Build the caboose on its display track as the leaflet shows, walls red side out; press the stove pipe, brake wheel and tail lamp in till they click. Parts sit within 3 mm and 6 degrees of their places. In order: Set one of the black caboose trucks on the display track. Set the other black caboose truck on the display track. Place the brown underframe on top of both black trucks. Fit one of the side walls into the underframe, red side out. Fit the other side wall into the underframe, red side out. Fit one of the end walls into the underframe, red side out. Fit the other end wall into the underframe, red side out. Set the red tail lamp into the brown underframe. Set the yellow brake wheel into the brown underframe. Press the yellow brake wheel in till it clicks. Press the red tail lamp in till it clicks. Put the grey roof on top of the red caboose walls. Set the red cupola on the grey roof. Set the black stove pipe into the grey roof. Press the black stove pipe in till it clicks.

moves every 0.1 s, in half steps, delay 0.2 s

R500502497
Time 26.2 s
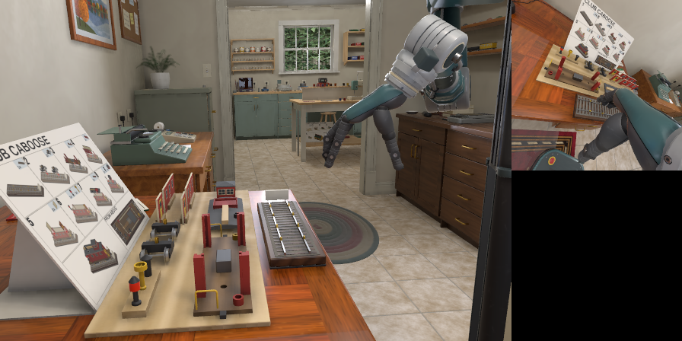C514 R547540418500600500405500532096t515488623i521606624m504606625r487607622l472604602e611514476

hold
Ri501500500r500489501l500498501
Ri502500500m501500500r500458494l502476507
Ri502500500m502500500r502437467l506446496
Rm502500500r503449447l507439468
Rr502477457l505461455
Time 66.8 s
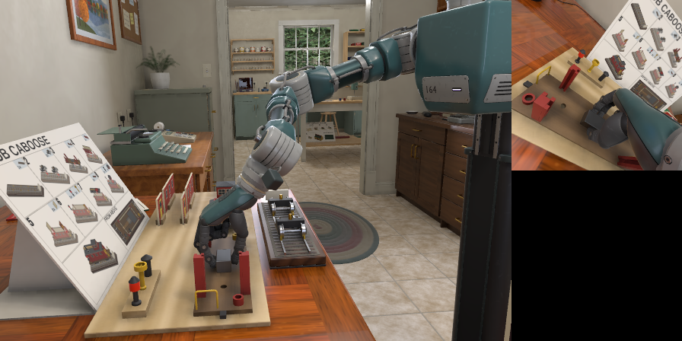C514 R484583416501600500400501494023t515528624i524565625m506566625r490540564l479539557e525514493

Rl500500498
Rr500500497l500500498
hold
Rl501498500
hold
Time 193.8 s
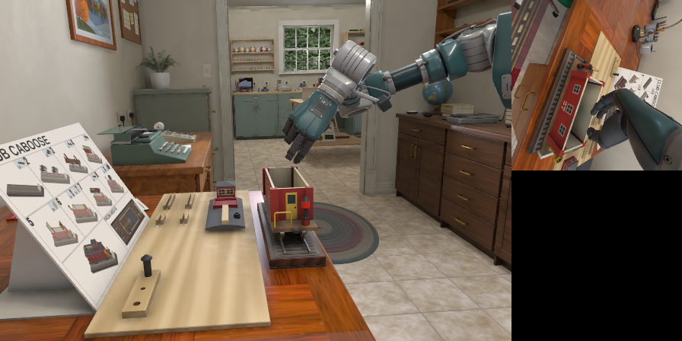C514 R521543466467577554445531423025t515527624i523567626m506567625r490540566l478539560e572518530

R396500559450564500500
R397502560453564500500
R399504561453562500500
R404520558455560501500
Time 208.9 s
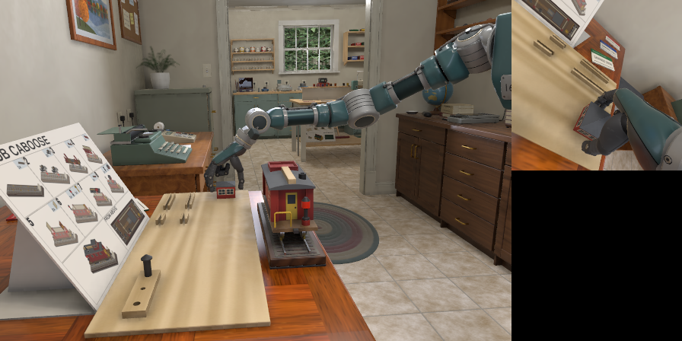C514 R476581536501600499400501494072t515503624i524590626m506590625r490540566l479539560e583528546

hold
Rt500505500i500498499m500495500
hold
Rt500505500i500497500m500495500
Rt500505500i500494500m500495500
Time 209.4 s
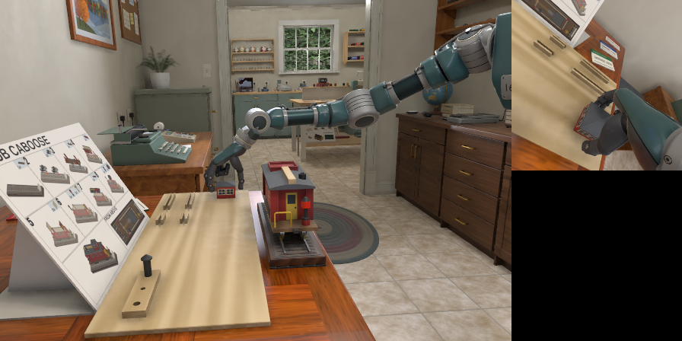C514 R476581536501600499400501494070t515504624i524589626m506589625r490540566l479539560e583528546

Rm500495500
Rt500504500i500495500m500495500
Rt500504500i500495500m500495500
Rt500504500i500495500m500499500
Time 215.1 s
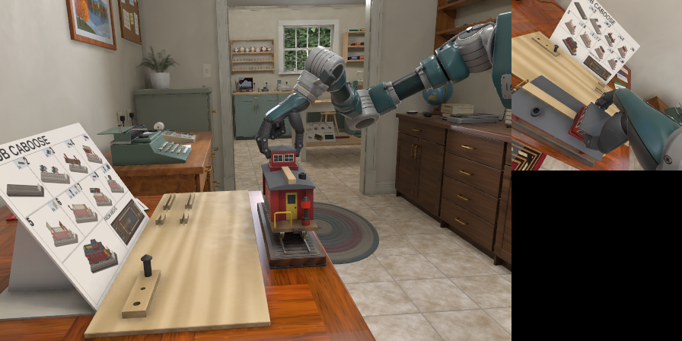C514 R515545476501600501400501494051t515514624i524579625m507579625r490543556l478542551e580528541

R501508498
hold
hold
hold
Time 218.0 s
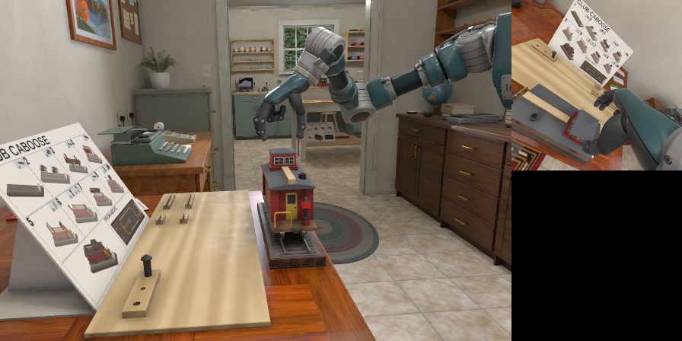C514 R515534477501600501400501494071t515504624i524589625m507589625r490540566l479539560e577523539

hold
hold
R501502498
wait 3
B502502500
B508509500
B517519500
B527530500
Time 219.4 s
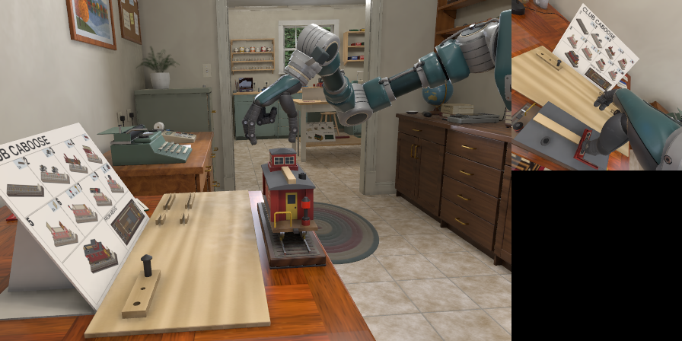C514 R508534461501600501400501494071t515504624i524589625m507589625r490540566l479539560e571523526

B545550500
B542548501
B537545503
B531536500
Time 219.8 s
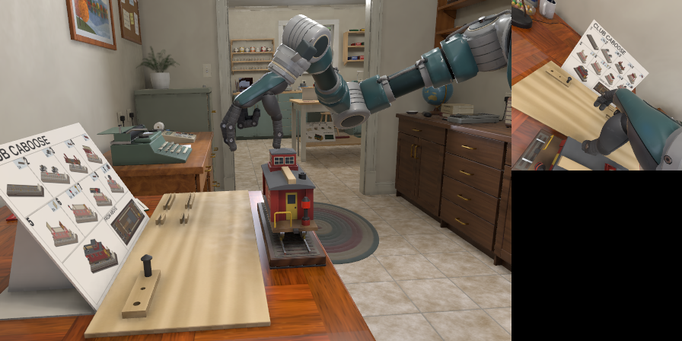C514 R499532436500600501400500494071t515504624i524589625m507589625r490540566l479539560e560523503

B524527498
B515516498
hold
hold
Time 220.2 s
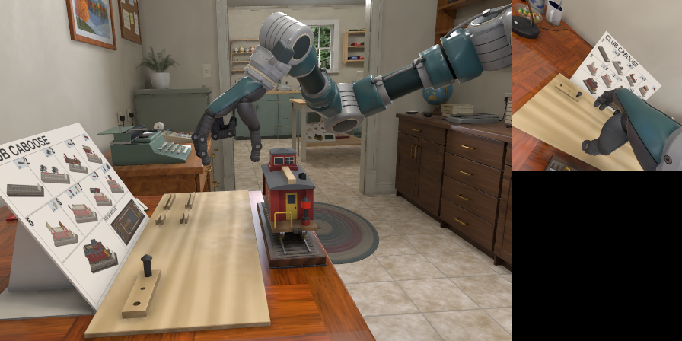C514 R489534418501600501400501494070t515504624i524589625m507589625r490540566l479539560e553523485

hold
hold
hold
hold
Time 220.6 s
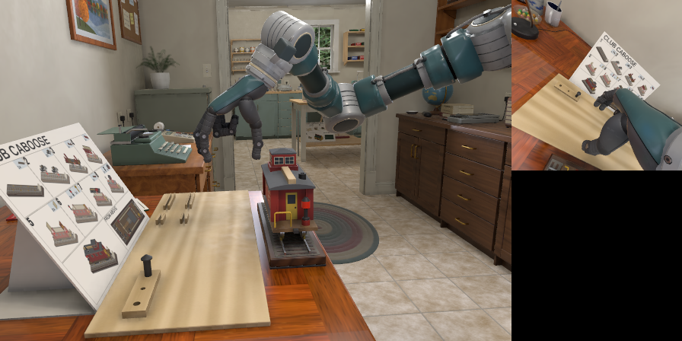C514 R490534420501600500400501494070t515504624i524589625m507589625r490540566l479539560e553523485

hold
hold
R493508496t500501500i500499500m500499500
R481516492t500507500i500493500m500493500
R459530486t500512500i500488500m500488500
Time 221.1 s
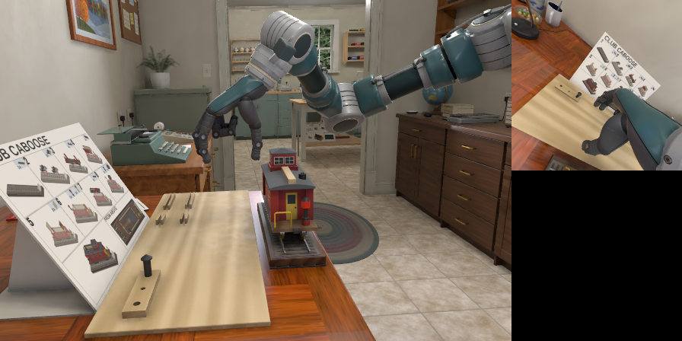C514 R489534419501600501400501494070t515504624i524589625m507589625r490540566l479539560e552523484

R442542482t500512500i500488500m500488500
R426552479t500511500i500488500m500488500
R418556476t500510500i500495500m500495500
R414558475t500504500i500495500m500495500
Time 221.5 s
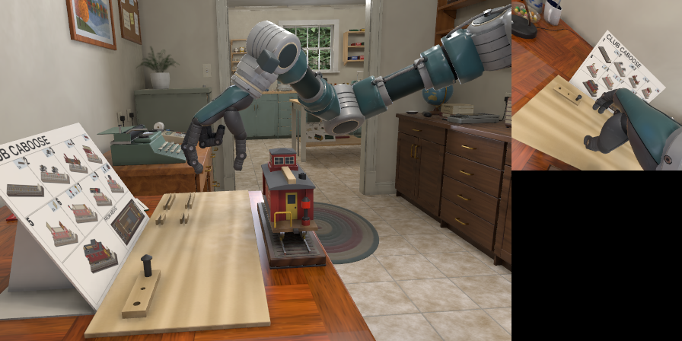C514 R482539417501600501400501494050t515514624i524578625m507579626r490540566l479539560e551524480

R414560475t500503500i500497500m500496500
R417558477t500500499i500499500m500499500
R424556478t500507499i499496499m500497499r500500499l500500499
R439556482t500501500i500499500m500499500r499500500l501500500
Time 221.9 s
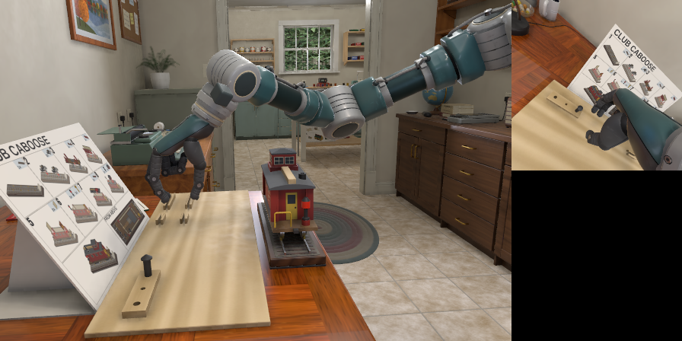C514 R465551412502600500400502494034t515522624i524571625m507571626r490540566l479539560e548524468

R456558487t500506499i500496499m500496499r500500499l500500499
R477554493t500498500i500501500m500500501r500500501l500500501
R491546495m500501500
R498534499500500503500t500497501
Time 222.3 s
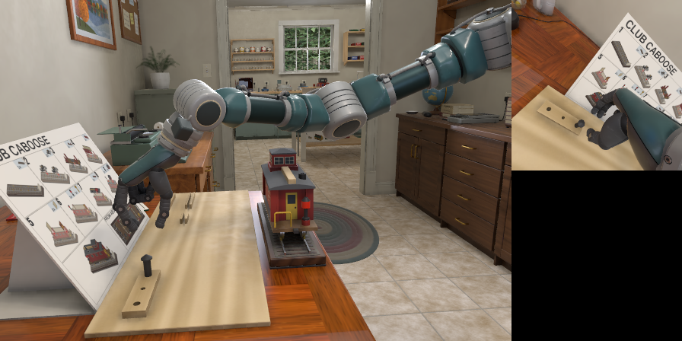C514 R451563409502600500400502494028t515526624i524568625m507569625r490540566l479539559e545522455

R501522498
R503512500
hold
hold
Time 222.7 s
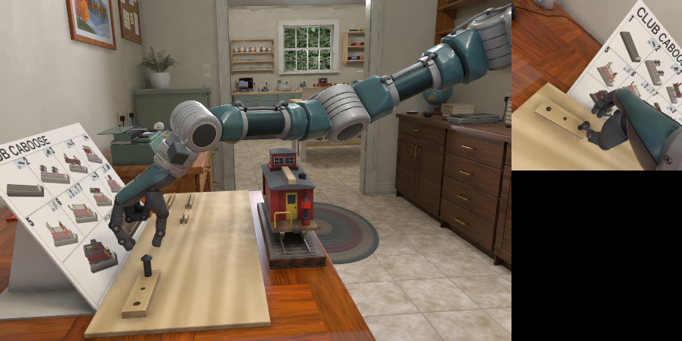C514 R450570408501600500400501494031t515524624i523569625m507569625r490540567l478539560e546524453

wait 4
R503498500
hold
hold
hold
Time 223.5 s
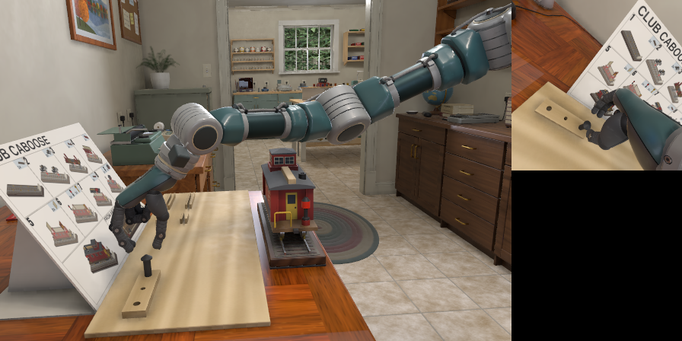C514 R450571408501600500400501494031t515524624i523569625m507570625r490540567l478539560e546524453

R504512498
R505524497497498500500
R507536495
R505540497
R504534498
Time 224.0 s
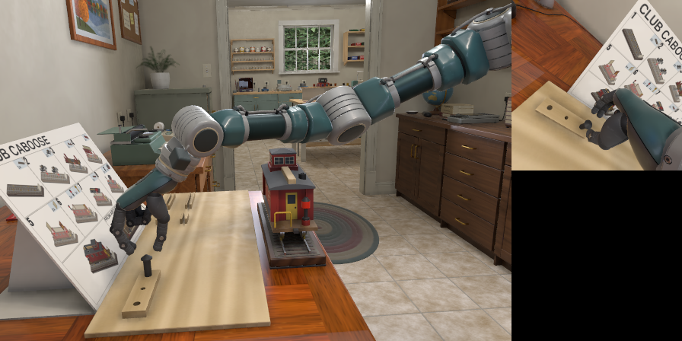C514 R450573408501600500400501494031t515524624i523569625m507570625r490540567l478539560e546525453

R503522500
hold
R503504500
hold
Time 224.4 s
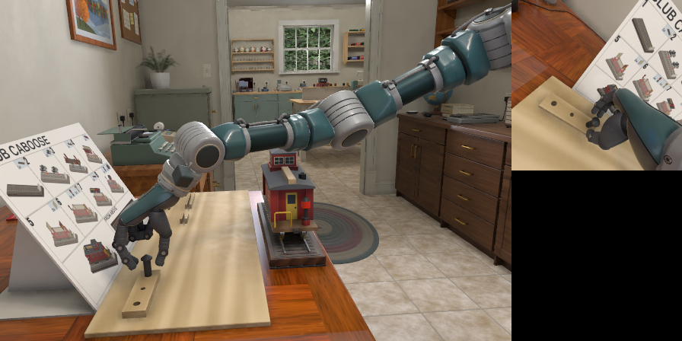C514 R451579408501600499400501493031t515524624i523569625m507570625r490540567l478539560e547527451

hold
Rt500506500i500497500m500495500
hold
Ri500496500m500495500
Rt500504500i500497500m500495500
Rt500504500i500497500m500495500
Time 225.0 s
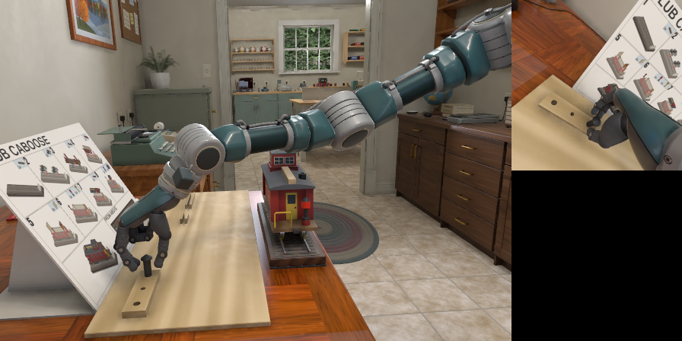C514 R451579408501600499400501493024t515528624i523567625m507566625r490540567l478539560e547527451

Rt500504500i500496500m500495500
Rt500504500m500495500
Rt500504500i500496500m500495500
Rt500504500i500496500m500495500
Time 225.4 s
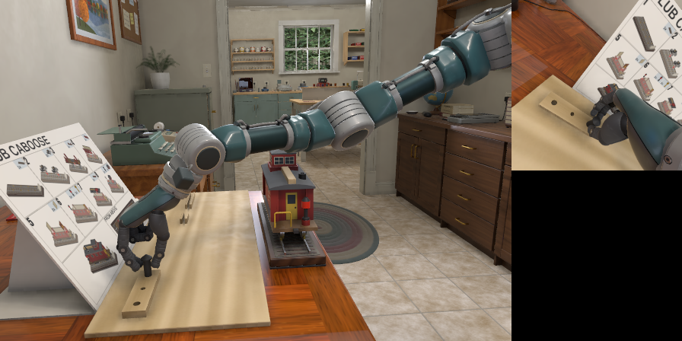C514 R451579408501600499400501493014t515533624i523563625m507560625r490540567l478539560e547527451

Rt499500500m500499500
Ri500496500
Rt500500499i500496500
Ri500496500
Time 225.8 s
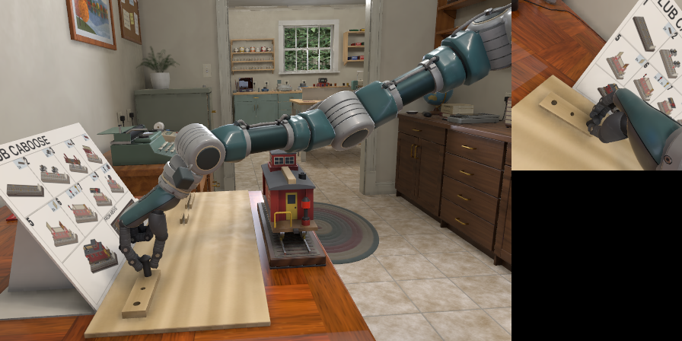C514 R451579408501600499400501493008t515535625i523559625m507556626r490540567l478539560e547527451

Rt500505499i500500499m500498499r500500499l501500499
Rt501510498i499499499m499496498r500500498l501500498
Rt501515496i499496498m499494497r500500497l501500497
Rt501511496r500500497
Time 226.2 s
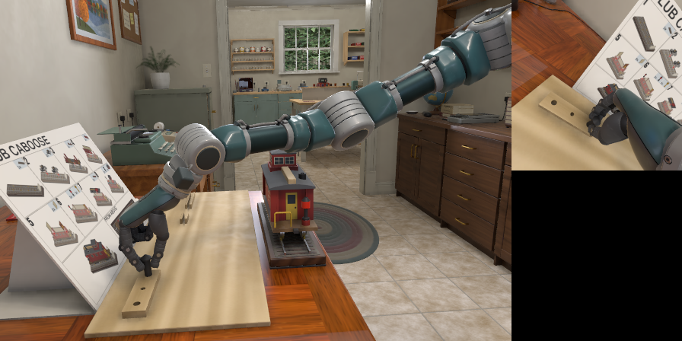C514 R451579408501600499400501493008t515534624i524556625m507556625r490540567l479539560e547527451

Rt500508497m500495498r500500497l501500497
Rt500507498r500500497
Rm500497499r500500497l500500498
Rr500500497l500500498
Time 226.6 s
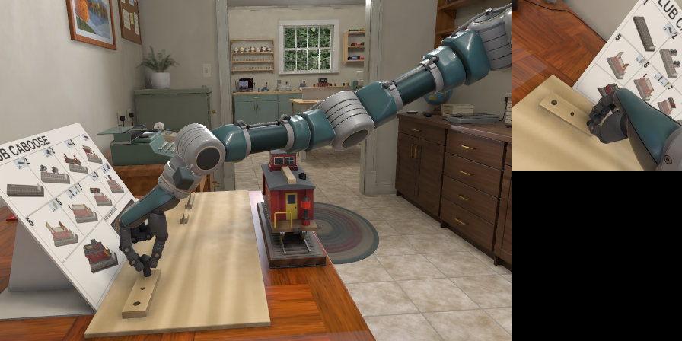C514 R451579408501600499400501493005t515537624i524557625m506555625r490540563l479539557e548527451

R501496498
R501484498r500501497l500501498
R501468498e489478509
R503440500
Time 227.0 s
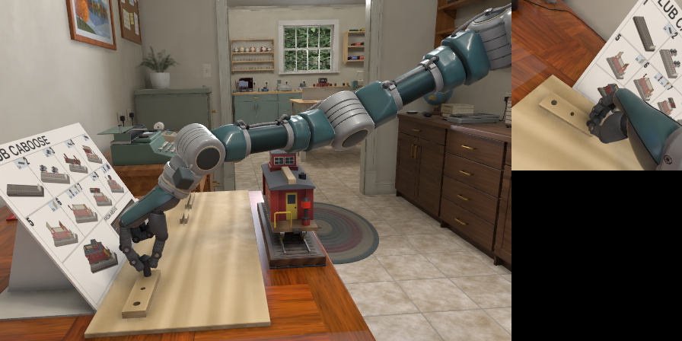C514 R451579408501600499400501493005t515536624i524557625m506555625r490540560l479539554e547527451

R503416500r500501498l500501499
R504396498
R504388498
R512388505501500498500r499502499l500501499
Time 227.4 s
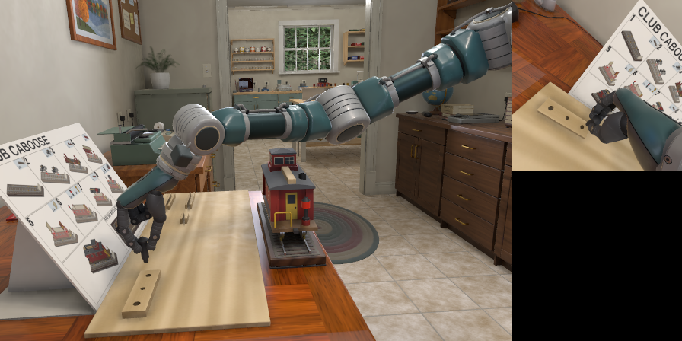C514 R451569408500600499400500493005t515536624i524557625m506555625r490541557l479540552e546524455

R525394513
R552414528501500496500t500509497m500496498
R575436542501500493500t500511496i498494498e506492570
R592468552502500491500t500512496i498493498m500495498e516504584
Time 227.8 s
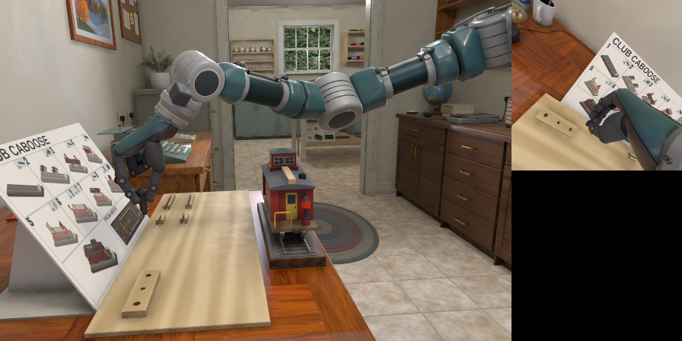C514 R453546409501600499400501493005t515536624i524557625m506555625r490543556l478542551e544517459

R600488555502500491500
R601500557501500490500
R601502557501500490500i499493497
R601502557501500490500
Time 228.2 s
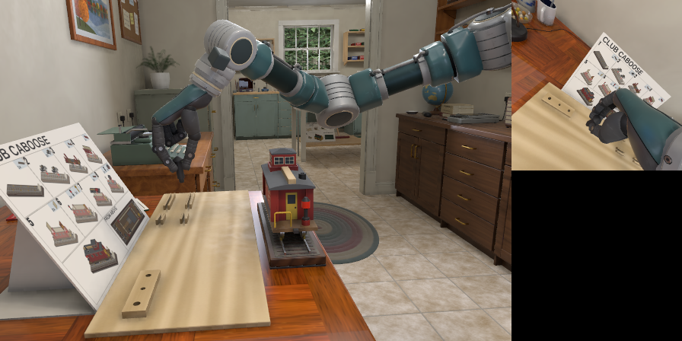C514 R469537419504600500400504493004t515537624i523557625m506555625r490543556l478542551e547519475

R601504557502500491500
R601502557502500491500
R601504557501500490500
R601502557501500490500
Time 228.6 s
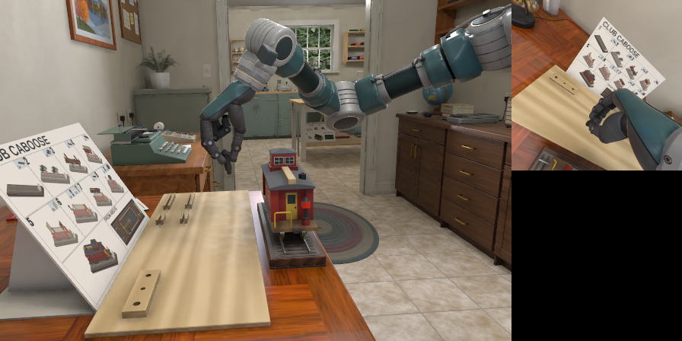C514 R487537429509600501401509493004t515537624i524557625m506555625r490543556l478542551e556523491

R597502556501500490500
R588502551501502493500e551470569
R577504542501502493500
R562506532
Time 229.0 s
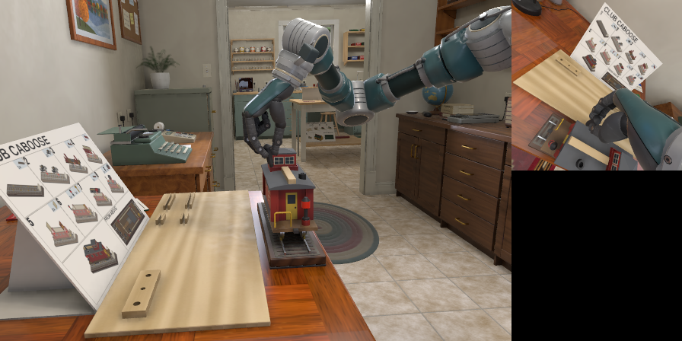C514 R509536442514599502401514493004t515537624i524557625m506555625r490543556l478542551e566522507

R547510524500500494500
R528516516
R515518507t500507498i499495499m500497499
R507514501501500498500
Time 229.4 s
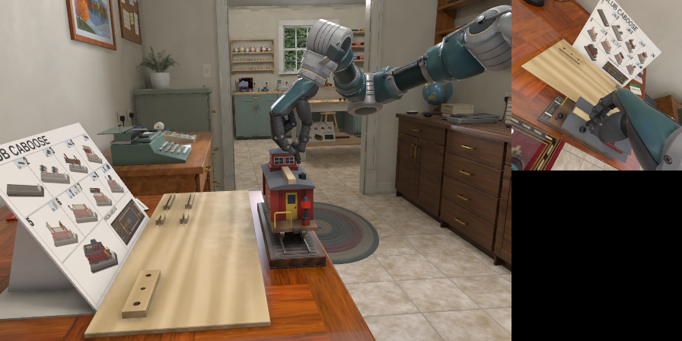C514 R522537449517599502402517494004t515537624i524557625m506555625r490543556l478542551e576516518

Ri499495498
hold
hold
hold
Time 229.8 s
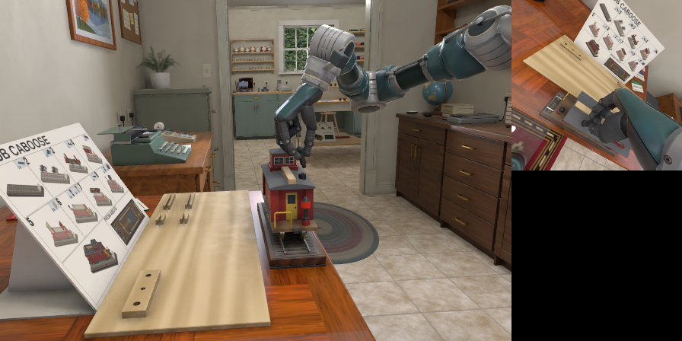C514 R524540450518598502402518494005t515536624i524557625m506555625r490543556l478542551e578516519

R501508498502500501500
R501512498503498505500
R503514500503498505500
R503512500503498505500
